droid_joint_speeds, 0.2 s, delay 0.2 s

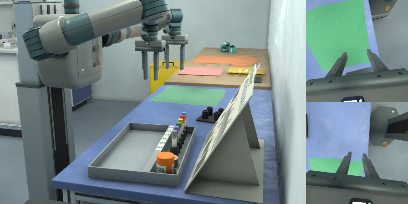R joints 109 -9 -93 112 -75 78 32, 336 170 138, 0 0 -100, -100 5 0, 38. L joints -32 88 48 136 99 -102 -48, 352 463 135, 1 0 -100, -100 5 -1, 70. Torso joints 611. Base. Camera 944 -1319 472, -36 89 -27, 93 37 -1

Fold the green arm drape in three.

[0.00, 0.00, 0.00, 0.00, 0.00, 0.00, 0.00, 0.70, 0.00, 0.00, 0.00, 0.00, 0.00, 0.00, 0.00, 0.45, 0.000, -0.022, 0.117, 0.17]
